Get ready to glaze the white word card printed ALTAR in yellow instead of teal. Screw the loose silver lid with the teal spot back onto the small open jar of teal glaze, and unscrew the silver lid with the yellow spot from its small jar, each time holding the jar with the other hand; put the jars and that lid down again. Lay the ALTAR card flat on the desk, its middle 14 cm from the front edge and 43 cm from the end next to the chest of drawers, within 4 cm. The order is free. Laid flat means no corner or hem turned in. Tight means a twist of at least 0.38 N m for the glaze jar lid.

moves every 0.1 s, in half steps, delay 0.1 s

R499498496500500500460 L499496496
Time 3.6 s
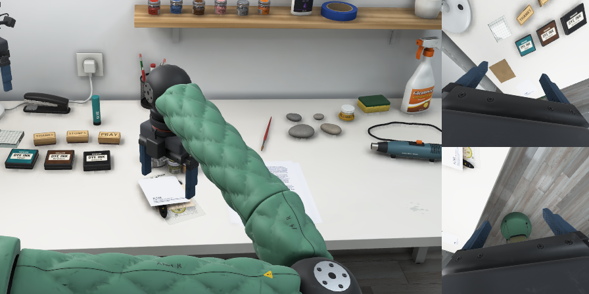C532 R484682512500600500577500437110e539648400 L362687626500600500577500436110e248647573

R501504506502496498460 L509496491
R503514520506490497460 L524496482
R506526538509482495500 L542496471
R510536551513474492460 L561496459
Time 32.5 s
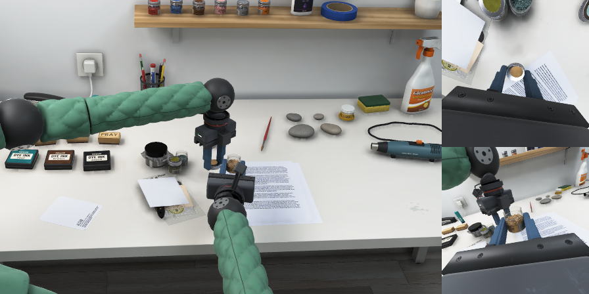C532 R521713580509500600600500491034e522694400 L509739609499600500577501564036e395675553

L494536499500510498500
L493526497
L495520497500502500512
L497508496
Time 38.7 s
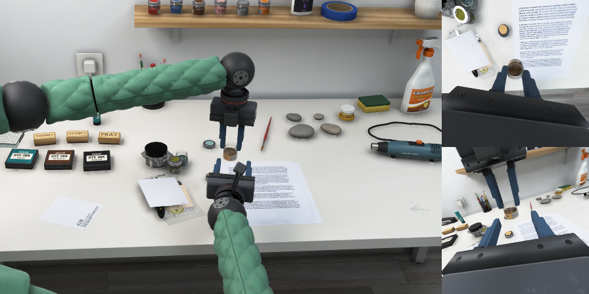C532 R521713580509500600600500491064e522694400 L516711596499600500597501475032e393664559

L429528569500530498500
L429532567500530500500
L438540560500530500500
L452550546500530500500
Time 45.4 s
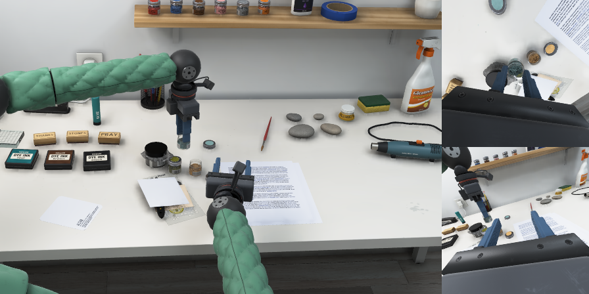C532 R521712580509500600600500491064e522694400 L490721623501600500538500407032e373666572

R498496498 L561460434500524500500
L566472425500524500500
L564472430500522500500
R496494501 L562472430500522500500
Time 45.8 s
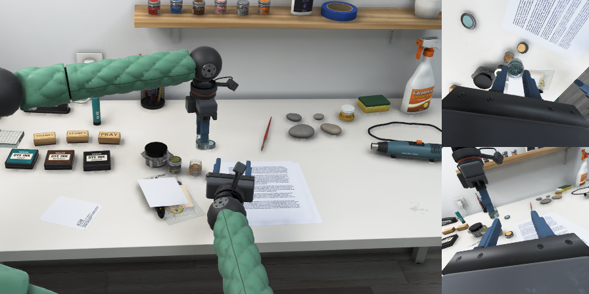C532 R521712580509500600600500491064e522694400 L504714609500600500521500402032e383662567

L564470428500522500500
L558472431500522500500
L554474431500522500500e570474453
L539480436500518498500
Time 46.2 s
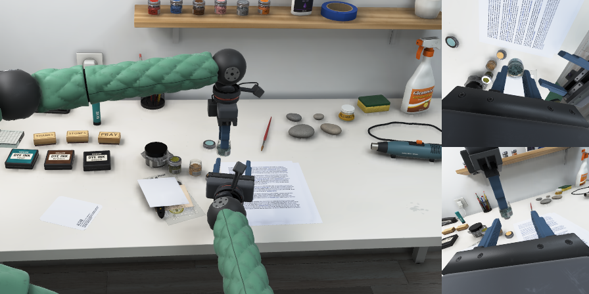C532 R521712580509500600600500491064e522693400 L518709594500600500505500400032e394659560

L521486440500514498500
L502496445498514500500
L496498444498514500500
R496494501 L493498455500510500500
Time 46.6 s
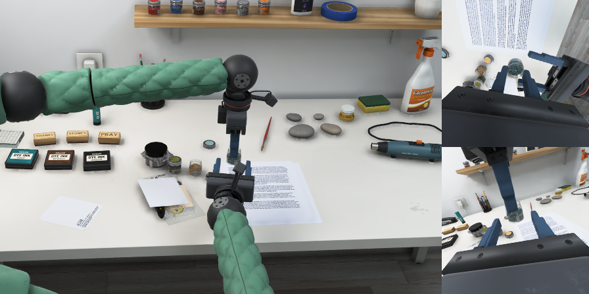C532 R521712580509500600600500491064e523693400 L521708582500600500494500400032e395660559

L495498466500508500500
L495498481
hold
hold
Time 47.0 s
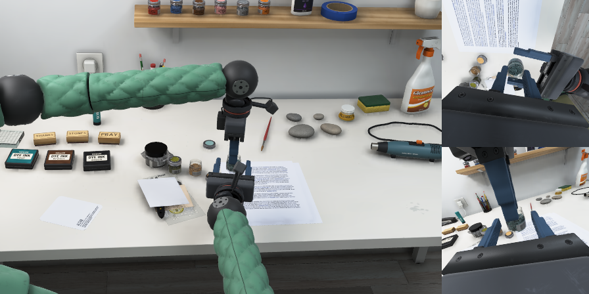C532 R521712580509500600600500491064e523693400 L520708577500600500491500400032e394662559

hold
hold
hold
L496496499
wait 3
R498496500500500498461
hold
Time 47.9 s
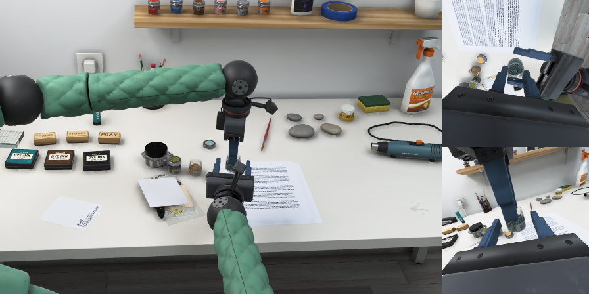C532 R521712580509500600600500491064e523693400 L520708577500600500491500400032e394662559

hold
hold
hold
R496494499
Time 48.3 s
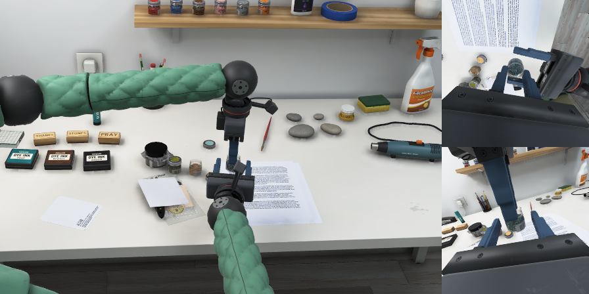C532 R521712580509500600600500491046e523693400 L520708577500600500491500400032e394662559

hold
hold
hold
hold
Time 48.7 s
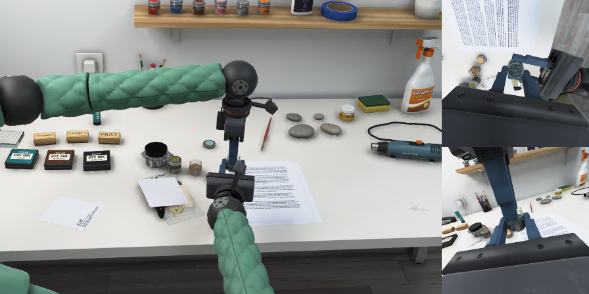C532 R521712580509500600600500491035e523693400 L520708577500600500491500400032e394662559

L496498501500500500520
hold
hold
L498496498
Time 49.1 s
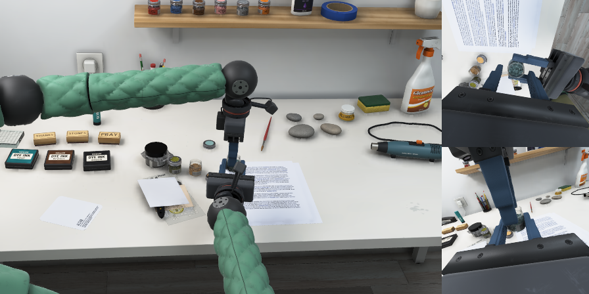C532 R521712580509500600600500491035e523693400 L520708577500600500491500400052e394662559

R496494501 L498486498
L496470501
L492464517500494498500
L487468546500484498500
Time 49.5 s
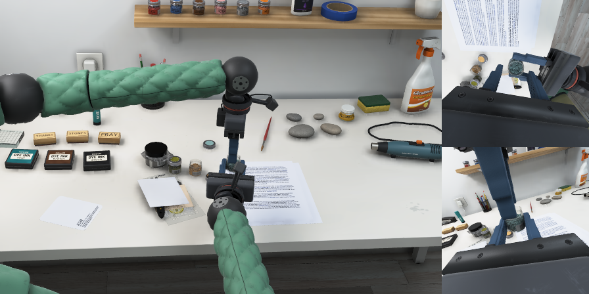C532 R521712580509500600600500491035e523693400 L520704578500600500492500400052e394660560

L481482574499476496500
L480502586501472492500e500488502
L481520590502470488500
L481530590504468483500
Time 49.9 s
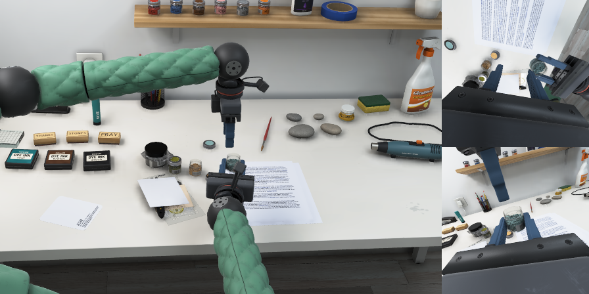C532 R521712580509500600600500491035e523693400 L516704596506600501512500401052e390659563

L482536584503470481500
L482536586505470481500
L483536588507470481500
L482536586507470481500
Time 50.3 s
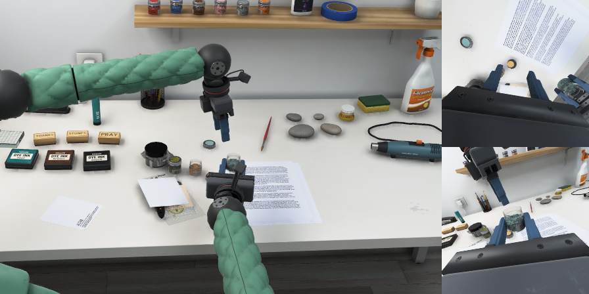C532 R521712580509500600600500491035e523693400 L513713614518598507534500406052e384664566

L481536588507470481500
L480536586510470482500
L482536586511470482500e513504490
L481534588511470482500
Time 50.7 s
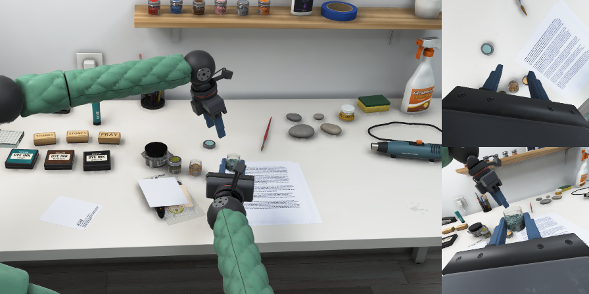C532 R521712580509500600600500491035e523693400 L510722633528594518554500416052e380667567

L478530586512470484500
L481530578512474486500
L485522561510480488500
L486514541507484493500
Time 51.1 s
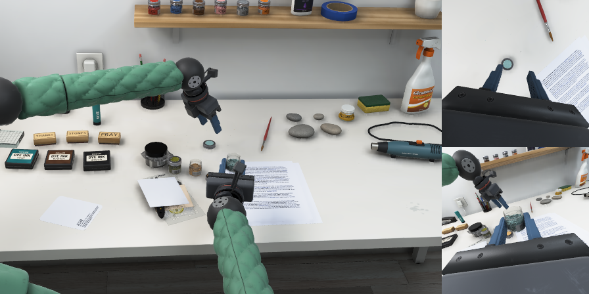C532 R521712580509500600600500491035e523693400 L507729650532590531569500427052e380668567

L491506522505490495500
L495500507
hold
hold
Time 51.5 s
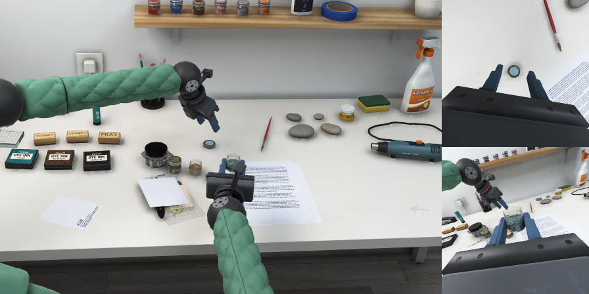C532 R521712580509500600600500491035e523693400 L506730653533588534572500431052e380669566

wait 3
L497494496
hold
hold
L496496499
L496498499
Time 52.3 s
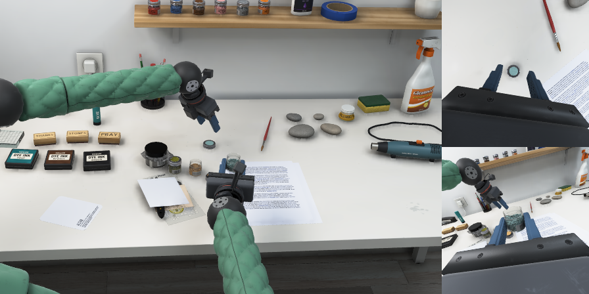C532 R521712580509500600600500491035e523693400 L506730653533588534572500430052e380669566

L497510496
L497526496
L497542496
L495548497
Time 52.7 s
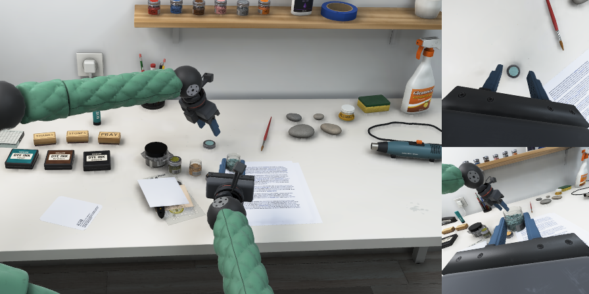C532 R521712580509500600600500491035e523693400 L507736653533588534572500430052e383670564

L493542495498500500500
L493530495
L493520495
L491514495
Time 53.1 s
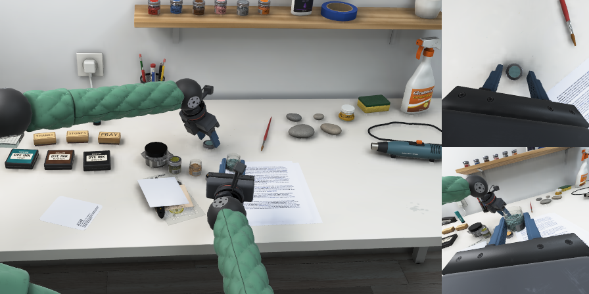C532 R521712580509500600600500491035e523693400 L507745653532589533572500430052e387672561

L493504495
hold
hold
L491492495502500500480
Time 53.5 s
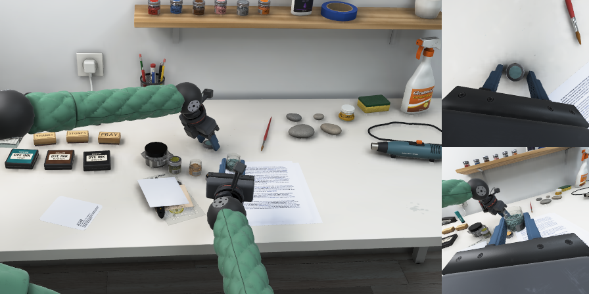C532 R521712580509500600600500491035e523693400 L507746653533589533572500430052e388672560

hold
L493494495
hold
hold
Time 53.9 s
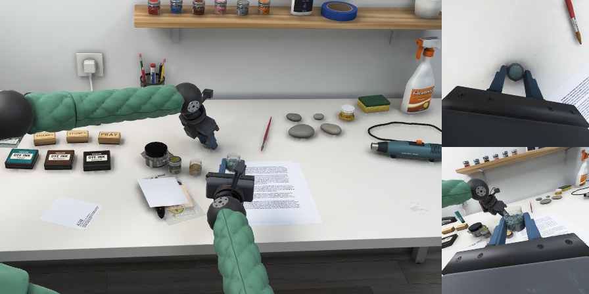C532 R521712580509500600600500491035e523693400 L507746653532588534572500430037e388672560

hold
L491494495500500500494
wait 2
L494478489
L497462478
L502444469500500498500e497488509
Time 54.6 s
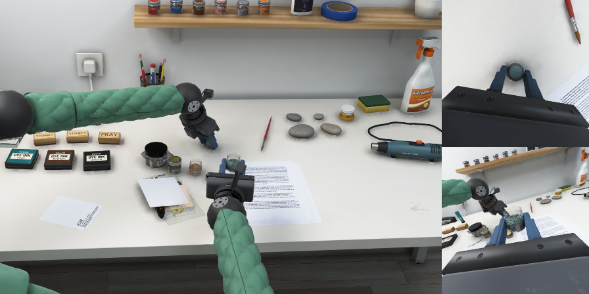C532 R521712580509500600600500491035e522693400 L507744652532588534572501430037e384673562

L502432461498498498500
L505424451498494498500
L509426438498488498500
L509436428497478496500
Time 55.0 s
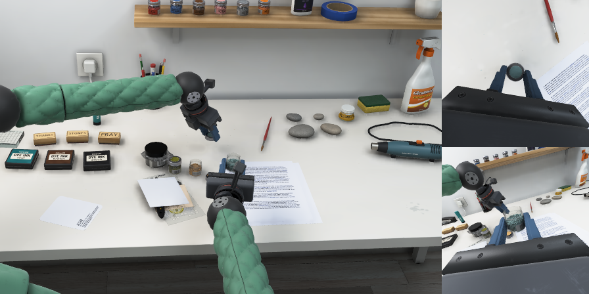C532 R521712580509500600600500491035e523693400 L508731643532588535574499433037e376672567

L512442419495472497500
L511448413495466497500
L511450413495464495500
L513450411497464494500e528500482
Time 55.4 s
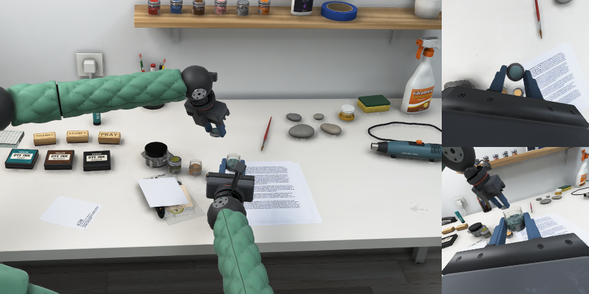C532 R521712580509500600600500491035e523693400 L511719626526588539587496451037e375674567

L511448411497466494500e536496483
L513448411497466494500e541496478
L511452411495464495500
L513450409497464494500
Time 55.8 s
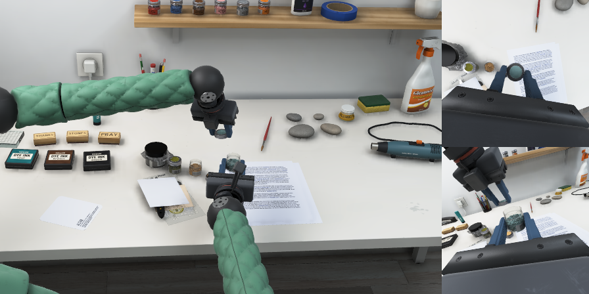C532 R521712580509500600600500491035e523693400 L515709607520588543596491475037e379674565

L511452413499466494500
L511462422499472494500
L508476432499478496500
L505492439500488498500e533504475
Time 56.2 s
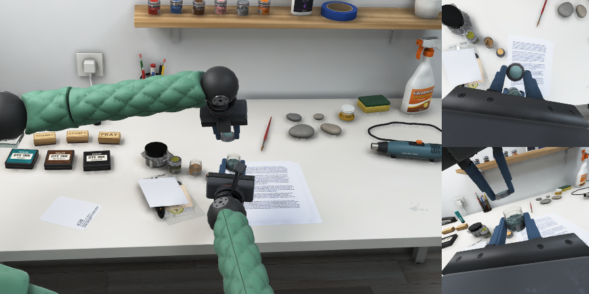C532 R521712580509500600600500491035e523693400 L518700589513588546599486497037e386675560

L504504447500494500500e525506478
L504508459e521508481
L503508467
L499502482
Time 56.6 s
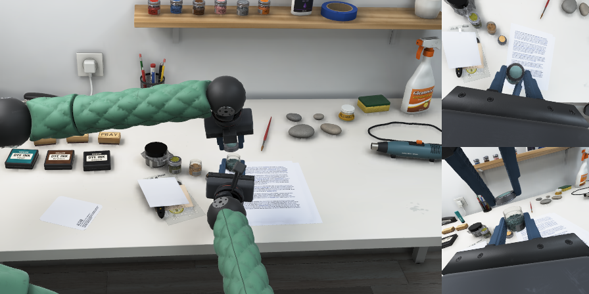C532 R521712580509500600600500491035e523693400 L519702579512588546599486502037e388677557

hold
hold
hold
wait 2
L496498501
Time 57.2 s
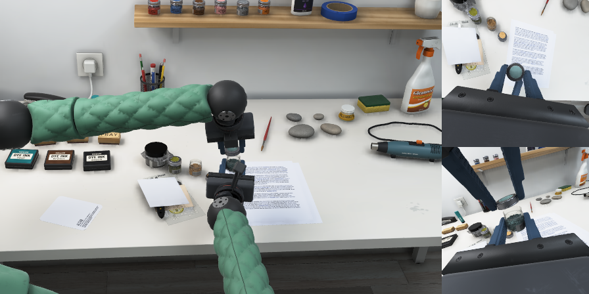C532 R521712580509500600600500491035e523693400 L519702577512588546599486502037e388677557

hold
L496496501
hold
L496496501
L496498501
L498506498
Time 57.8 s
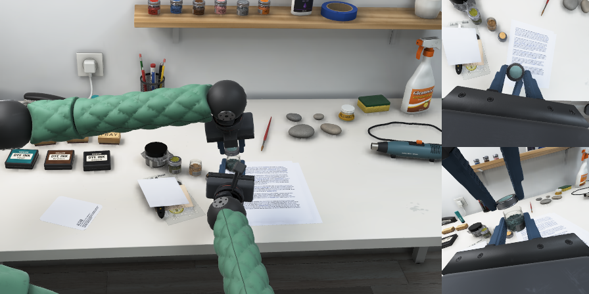C532 R521712580509500600600500491035e523693400 L519702578512588546599486502037e388677557

L497512496498500498500
L497514496
L498510500
L504504499
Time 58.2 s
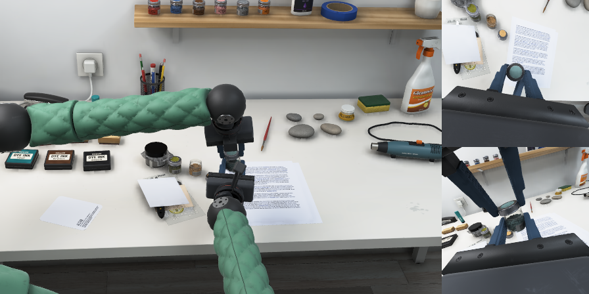C532 R521713580509501600600500491035e523693400 L519705577512588545599486502037e388679556

L508500499500500502500
L508500499501500508500
L506502499502500514500
L504504497503500518500
